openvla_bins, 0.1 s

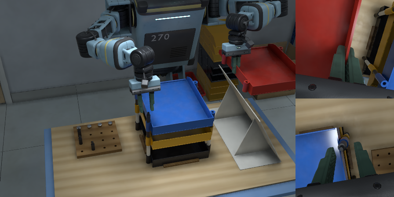R -4 38 1493, 7 92 39, -96 17 -22, 32. L 377 -121 1651, 6 92 38, -97 14 -19, 3. Base. Camera 1240, 0 -80 -60

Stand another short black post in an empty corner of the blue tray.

115 130 133 128 130 129 73 128 128 128 128 128 128 1 128 128 128
